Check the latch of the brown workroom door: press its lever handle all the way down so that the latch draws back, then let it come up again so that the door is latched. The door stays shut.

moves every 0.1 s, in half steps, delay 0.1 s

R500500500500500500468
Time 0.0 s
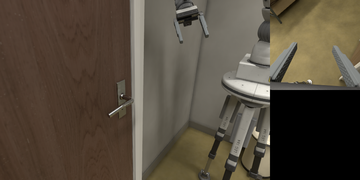C526 R553529414507559420403524509080e618444451

R496502494502502501500
R487504485506504505500
R478508472512508508500
R470512464515512511500
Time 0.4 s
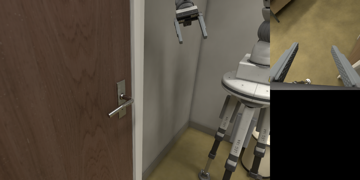C526 R551530412504562422403522512067e619444450

R460516453518514513500
R451520444524518515500
R443522438526520519500
R444522441526520521500
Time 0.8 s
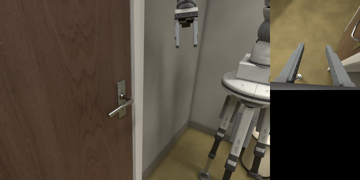C526 R542534401489573433404509526048e622443446

R443524442526522519500
R441524442526522519500
R440526443526520519500
R441528446526520519500
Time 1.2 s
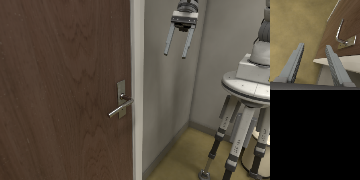C526 R529539388469582451409489540048e621444438

R439530447527522522500
R440530450527522522500
R438534453526520519500
R437536455526520519500
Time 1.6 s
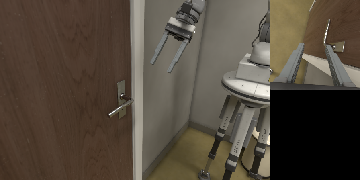C526 R516545377452584474419468549048e618450421

R442534464524520520500
R452530471523516517500
R460524481518512513500
R471520486513510510500
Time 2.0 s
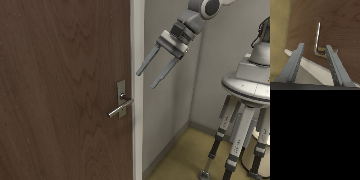C526 R505552369440580495430450551048e618465397

R483512494506506507500
R493504497503502504500
R497500501
hold
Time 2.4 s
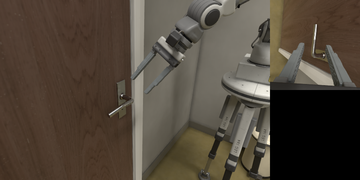C526 R501554368437577500434446551048e618473389

hold
hold
R487514499
R472532498
R455552497
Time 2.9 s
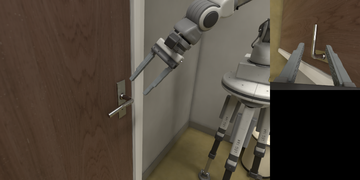C526 R500556368437577500434445551048e617474388

R445562494
R442568497
R442568497
R448560498
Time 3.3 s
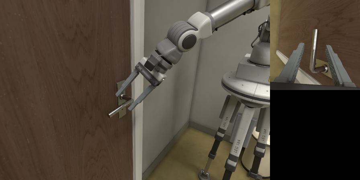C526 R488570367437578501434446551048e606486387

R459550498
R470534499
R478526499
R489514499
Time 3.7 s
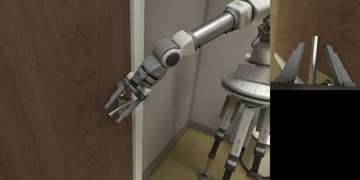C526 R479580367437578501434445551048e597498388

hold
R500498500
hold
R500500500500500500460
R500500500500500500460
R500500500500500500460
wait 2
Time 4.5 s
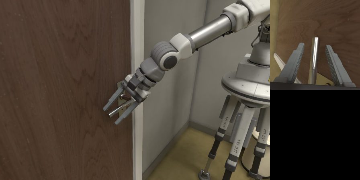C526 R479581367437577500434446551048e596500388

hold
R500500500500500500460
R500500500500500500472
hold
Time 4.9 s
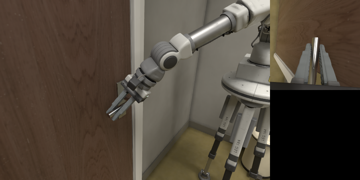C526 R479581367437577500434446551016e596500388

hold
R500502500
R502510501507496494500
R503522504514492489500
R506534507519486482500
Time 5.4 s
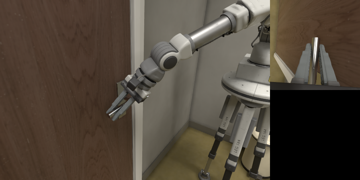C526 R479581367438578502433446551016e595501388

R508542511523484480500
R513546515524482476500
R516546518523482473500
R516538518520484476500
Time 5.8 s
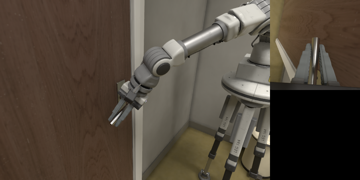C526 R481590369449586510421450536016e590509391

R516530518516488479500
R514522513511490481500
R510516511507492486500
hold
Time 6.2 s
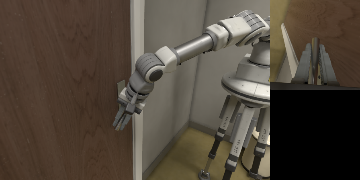C526 R484596372461590518413458524016e584518395

hold
R500502500496500498500
R494494495492502507500
R486478487485506517500
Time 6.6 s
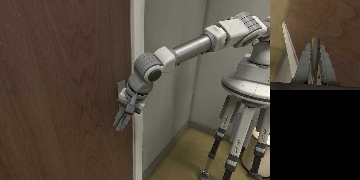C526 R484596372462591518412459523016e584519396

R482466481481510522500
R482458481478512523500
R483456483476514522500
R487460490479512517500
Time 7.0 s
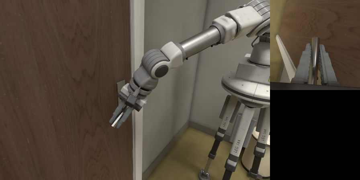C526 R480590369448585508422448536016e590508391

R492466494482510514500
R494472495487508509500
R496478498491504505500
hold
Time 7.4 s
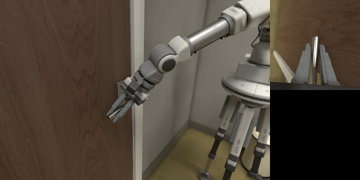C526 R479583368438578502433445550016e595502388

hold
R498498499501498498500
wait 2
R498498499501498498532
hold
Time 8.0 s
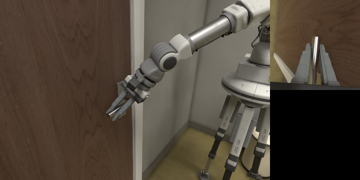C526 R479581367437577501434445551016e595500388

hold
hold
R500500500
hold
R502498501
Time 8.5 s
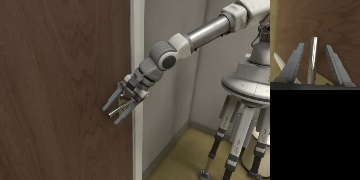C526 R478581367437578501433446551048e595500389

R513486500
R528470497
R545452494
R557442491
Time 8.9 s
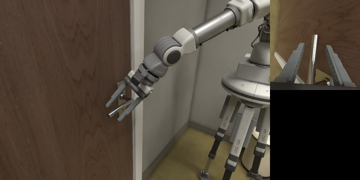C526 R482577367437578500433446551048e597496388

R564438490
R568440487
R569444479
R567450479
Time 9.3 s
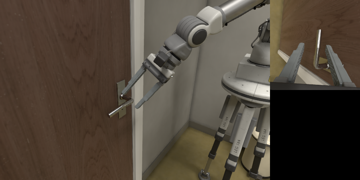C526 R496563364437578500433446550048e611482386

R556462480
R540474486
R521488492
hold
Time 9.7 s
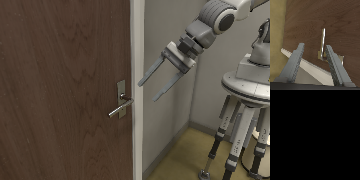C526 R507556360437578500433446551048e623475385

hold
hold
hold
hold
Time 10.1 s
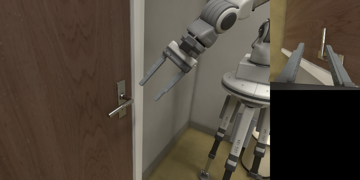C526 R508556360437578501433446551048e623475384

hold
hold
hold
hold
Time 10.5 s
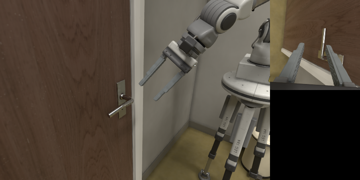C526 R508556360437578501433446551048e623475384

done
